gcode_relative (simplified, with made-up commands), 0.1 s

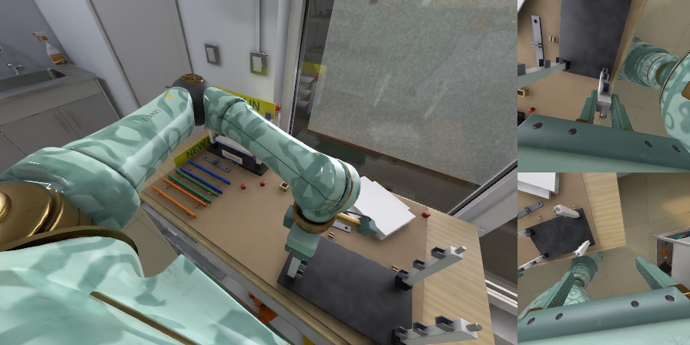R 324 -297 411, 0 0 -100, 0 -100 0, 110. L 299 70 233, 0 -1 -100, -100 -8 0, 24. Base. Head 34 45. Camera 100 46 642, 58 40 -71, 57 -82 0

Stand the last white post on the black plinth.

T2 G91 G1 X0.6 Y-0.3 Z-0.2 A0.1 B-0.2 C-0.2 S39.6
